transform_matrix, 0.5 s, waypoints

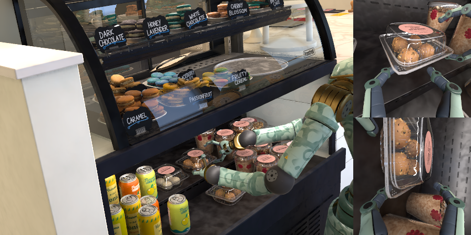R 575 186 633, 83 35 -43, 41 12 90, 62, tips 0 -36 97, 0 37 96. L 541 274 609, 84 -45 -31, -46 -89 4, 43, tips 0 28 97, 0 -26 97. Camera -503 1288 1342, 71 -62 -33, -68 -72 -10
right matrix: -0.372 0.410 0.833 0.575 0.927 0.122 0.354 0.186 0.044 0.904 -0.426 0.633; gripper: 0.062; thumb: 0.000 -0.036 0.097; index: 0.000 0.037 0.096
left matrix: 0.297 -0.458 0.838 0.541 -0.106 -0.888 -0.447 0.274 0.949 0.044 -0.313 0.609; gripper: 0.043; thumb: 0.000 0.028 0.097; index: 0.000 -0.026 0.097

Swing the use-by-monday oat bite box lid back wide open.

right matrix: -0.348 0.407 0.844 0.578 0.936 0.108 0.334 0.187 0.045 0.907 -0.419 0.636; thumb: 0.000 -0.037 0.097; index: 0.000 0.036 0.096
left matrix: 0.297 -0.458 0.838 0.541 -0.107 -0.888 -0.447 0.271 0.949 0.043 -0.313 0.609; gripper: 0.044; index: 0.000 -0.027 0.097
